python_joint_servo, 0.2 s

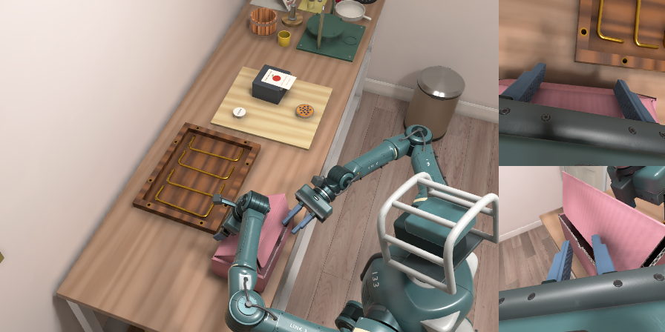R joints 82 62 -84 129 -75 20 -26, 407 -35 129, 28 92 -29, 96 -26 11, 29. L joints 102 18 -93 85 -106 78 74, 584 35 90, 49 -3 -87, 7 -99 7, 100. Torso joints 287. Base. Camera 57 747 1436, 34 -54 -77, -85 -53 0
right.servo_j([1.430, 1.080, -1.460, 2.249, -1.308, 0.346, -0.453])
right.gripper.move(0.029)
left.servo_j([1.772, 0.323, -1.631, 1.488, -1.849, 1.366, 1.296])
left.gripper.move(0.100)
torso.move(0.287)
base.move(0.000, 0.000, 0.000)

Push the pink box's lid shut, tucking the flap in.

right.servo_j([1.431, 1.066, -1.452, 2.228, -1.298, 0.350, -0.463])
right.gripper.move(0.030)
left.servo_j([1.770, 0.331, -1.644, 1.522, -1.895, 1.346, 1.333])
